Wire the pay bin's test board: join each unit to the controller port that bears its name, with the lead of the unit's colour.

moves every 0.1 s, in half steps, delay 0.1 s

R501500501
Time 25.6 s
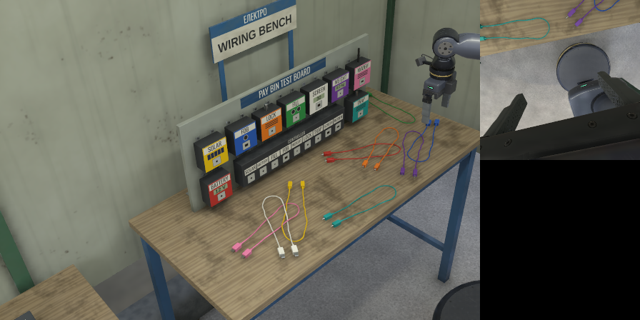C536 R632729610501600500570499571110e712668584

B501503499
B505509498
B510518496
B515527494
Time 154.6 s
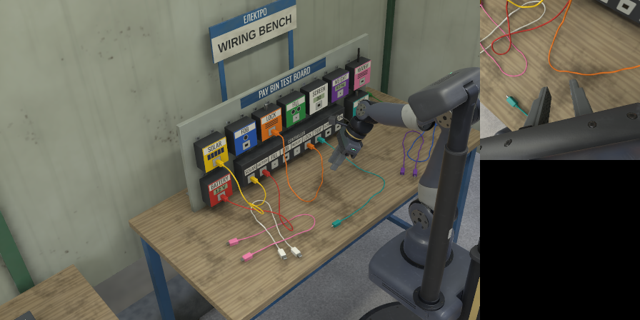C536 R555783617450587496490499599031e628694557

R503548409500462500500
R503550409499462502500
R504552410497462500500
R504552413498464499500
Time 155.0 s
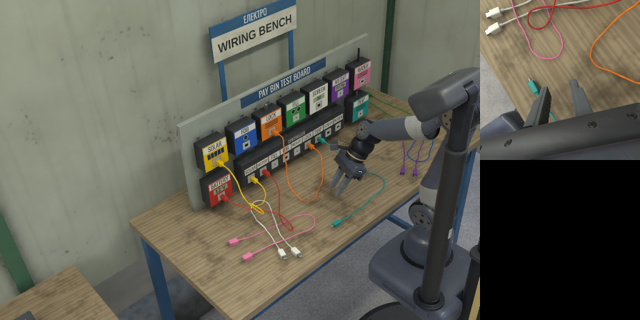C536 R555793599453586483465499594031e629695556

R503544427500470500500
R502532447500480500500
R501518470500488500500
hold
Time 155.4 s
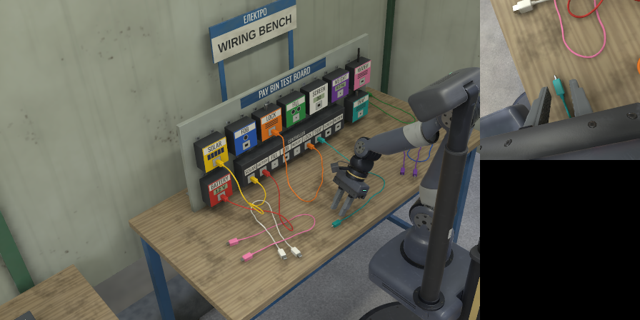C536 R555802584458587474447499585031e628694559

hold
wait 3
R500500503
hold
hold
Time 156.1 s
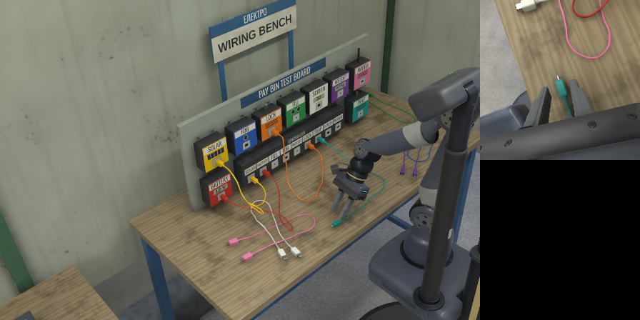C536 R555802584458587474446499584031e628694559

hold
R498512499500496500500
R498526496500494500500
R499538494500494500500
R501546493500494500500
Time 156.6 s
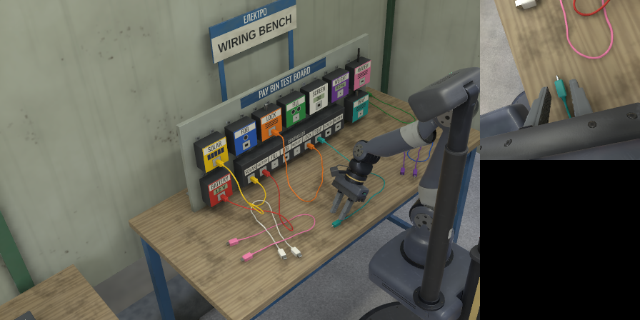C536 R554805584458587473444499583031e625694561

R501538496
R500522500
R502510501
hold
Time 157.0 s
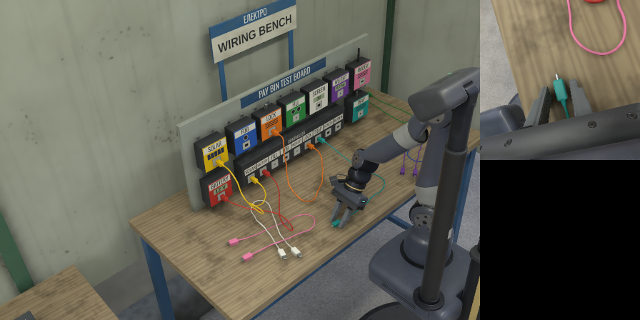C536 R554812583459587472442499582031e619694567

R500504500500500500500
hold
R500504500500500500469
hold
hold
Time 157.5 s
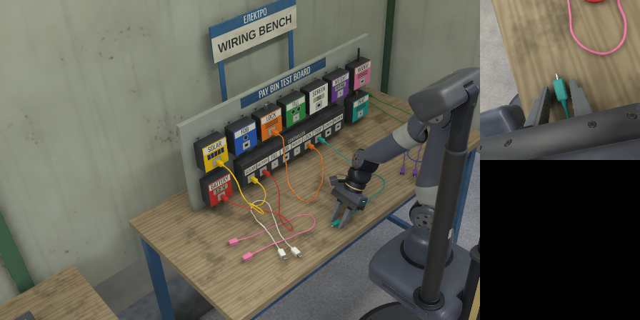C536 R555812582459586470442501581022e619694567

hold
R497504503
hold
R497502503
R497486503
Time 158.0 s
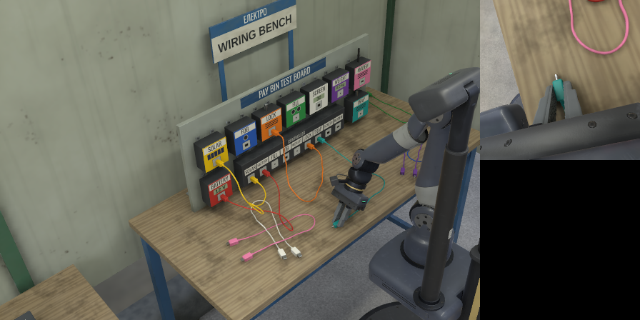C536 R555812582459586471442500581014e618694567

R499468507
R513448529500508500500
R524436556500518500500
R532448581500526500500
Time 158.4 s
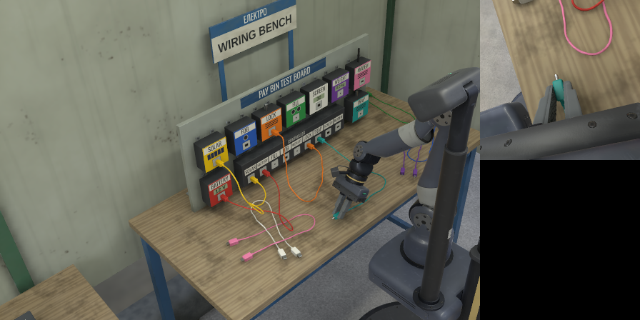C536 R557802589457586474448499585014e626694560

R538466599500532500500
R540476606500532500500
R542478607501534498500
R543482608501534498500
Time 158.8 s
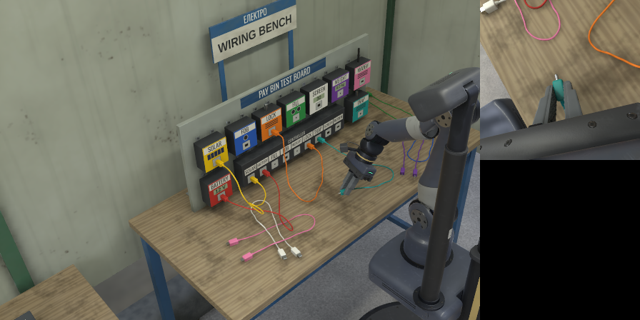C536 R566796611452586485469500595014e626694559

R543484605501534498500
R543484608500534500500
R545486609500534500500
R545490609501534498500
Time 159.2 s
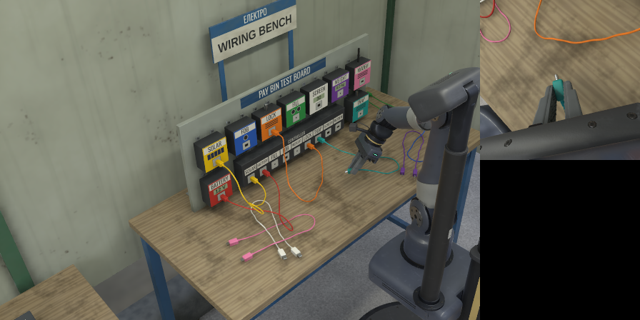C536 R574792630450586495491500600014e623694564

R545490609501536498500
R543492608500536500500
R543494608500534500500
R543496608501534498500
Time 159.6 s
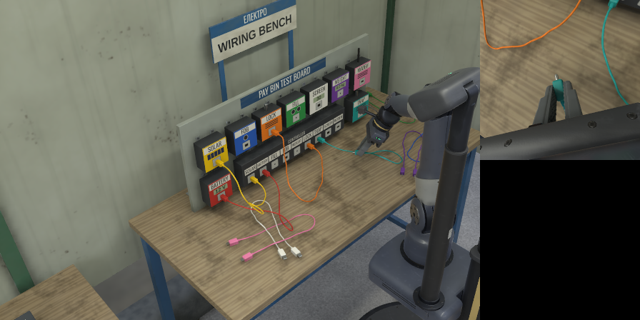C536 R586790657451587510520500598014e622696579

R544498607501534498500
R544500607502534501500
R546500608502534501500
R546502605500534500500
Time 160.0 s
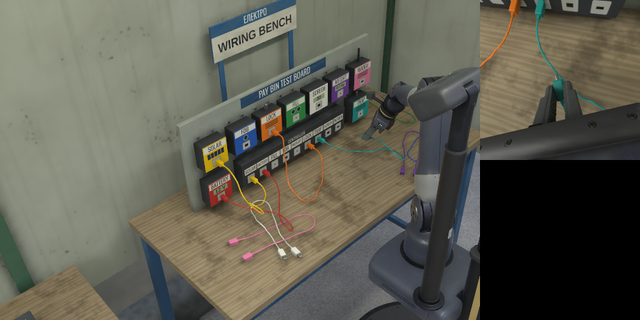C536 R595790677454586521541500591014e623698589

R546506605501534498500
R544508607501536498500
R546508605502534501500
R539512600502532501500
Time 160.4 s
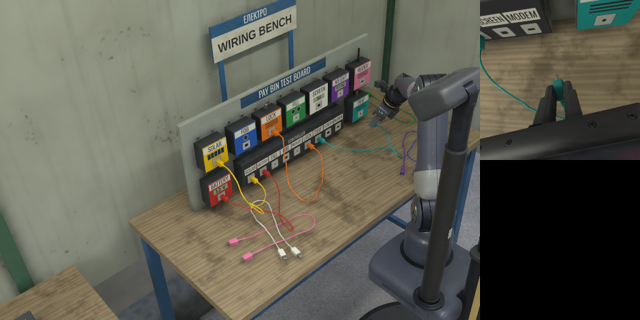C536 R607792703462587533566500575014e626705607

R531518598501530498500
R509524583501520498500
R491530565502512501500
R480530546
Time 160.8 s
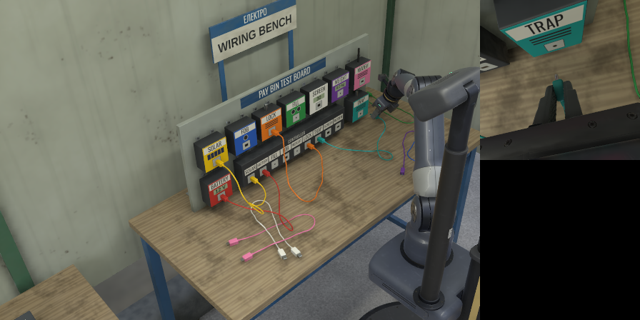C536 R611796720468587538576500564014e626712617

R479522529
R485510511501500498500
hold
hold
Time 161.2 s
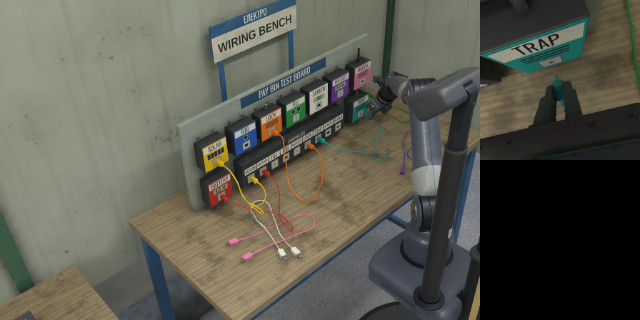C536 R607801726469587539578499563014e625718624

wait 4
R501498496
hold
hold
hold
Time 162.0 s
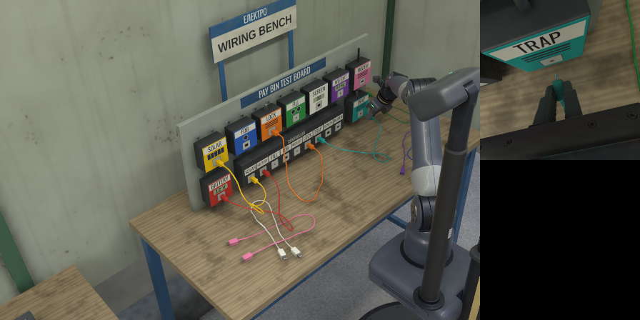C536 R607800725469587539578499563014e625717624

R495500503
R491500508
R490500510
R490500510
R490500510
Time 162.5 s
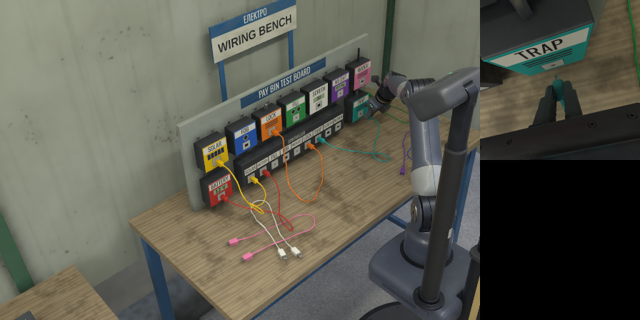C536 R605801727469587539578499563014e624719625

R488500511
R487498513
R486498514502500501500
R483498517503500503500
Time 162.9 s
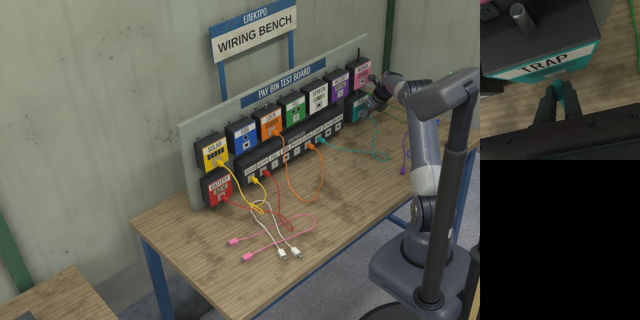C536 R603801730469587539578499563014e623721627

R481496520505500504500
R482496522
R487496515
R496498505504500501500
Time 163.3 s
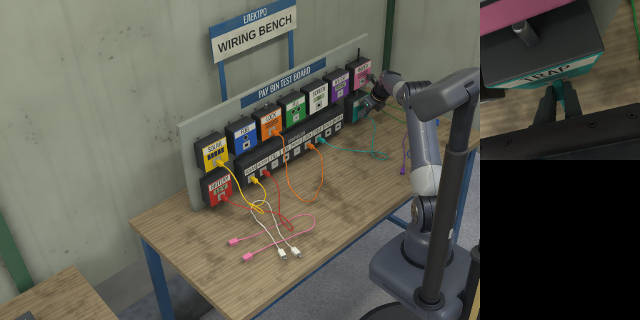C536 R602801731469587538577500563014e622722629

R503498497503500500500
R504498495
R502498494
hold
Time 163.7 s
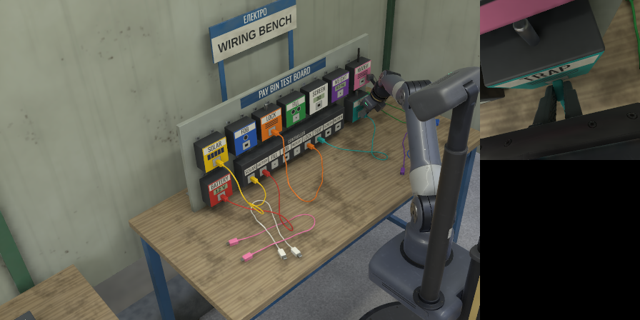C536 R602801731469586539577499563014e623722628

hold
R501498496499500502520
hold
hold
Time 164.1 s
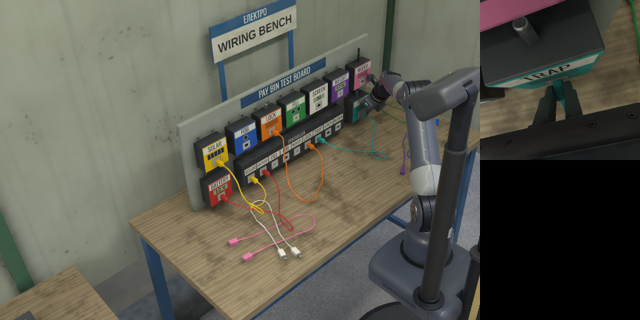C536 R602801731468586539577500563024e623722628

hold
hold
hold
R505490494
R510476488
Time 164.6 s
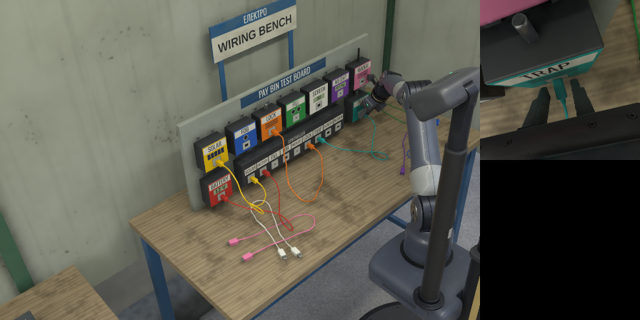C536 R602801731468586539577500563034e623721628

R517464467501496498500
R520456438498490499500
R517456413500482500500
R509468398500472500500
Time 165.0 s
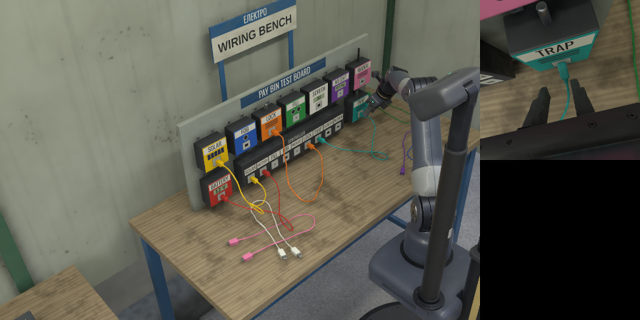C536 R606793721467587537574500567034e624715621

R497480394500466500500
R484488394500464500500
R476492397498462499500
R471496403498462499500
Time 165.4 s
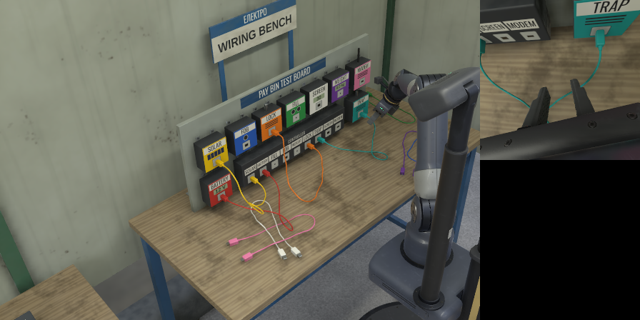C536 R603789696458587527552499585034e625703603

R469498409500462500500
R466500410500460500500
R463500413497460500500
R462502417497462500500
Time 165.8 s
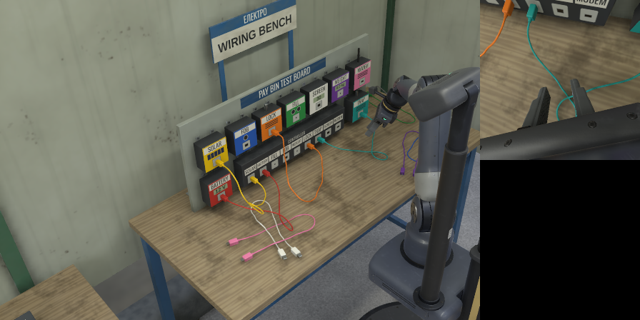C536 R595788676452587513525499597034e624699593

R462502420500462500500
R462502420500462500500
R461502421498462499500
R460504423498462499500
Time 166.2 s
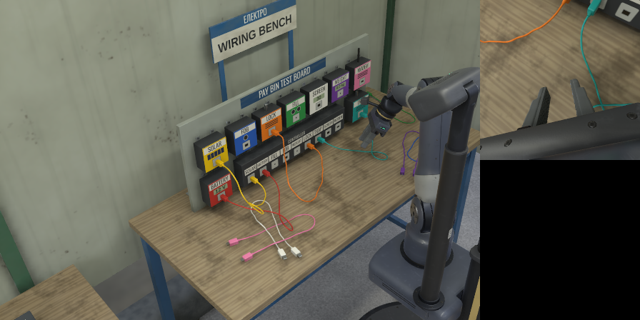C536 R587789661450587501500499600034e622698587

R460504423500462500500
R460506423499462502500
R459504427499464502500
R459506427500462500500
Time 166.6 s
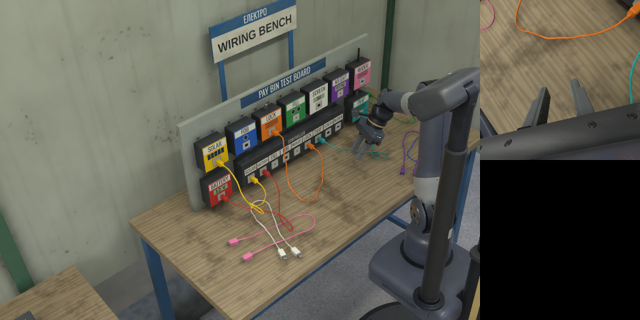C536 R576790643452587485468499595034e620696581

R459506427500462500500
R458506429500462500500
R458506429499462502500
R458506429499462502500
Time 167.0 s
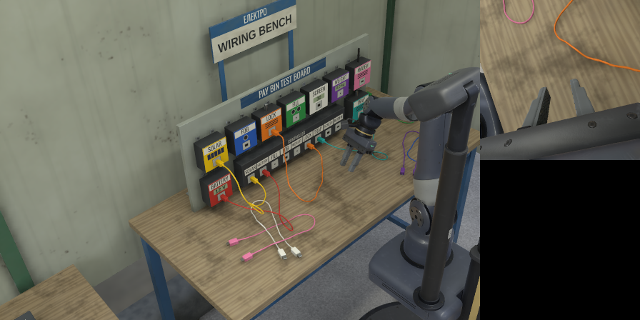C536 R568792629458587474445499584034e619696578

R459506430500462500500
R459506430500464500500
R458506432499464502500
R458506434499462502500
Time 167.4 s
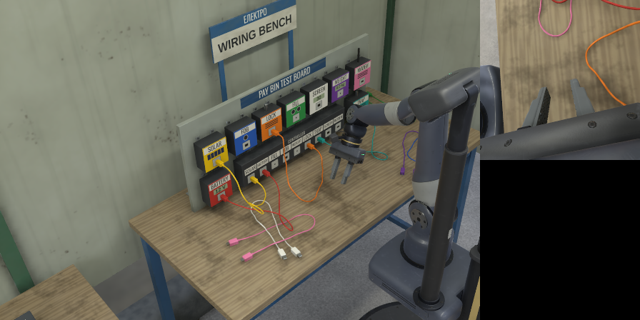C536 R558793614467587463424499565034e616695576

R458508434500462500500
R457508433498462499500
R458508434498464499500
R457508436499464502500
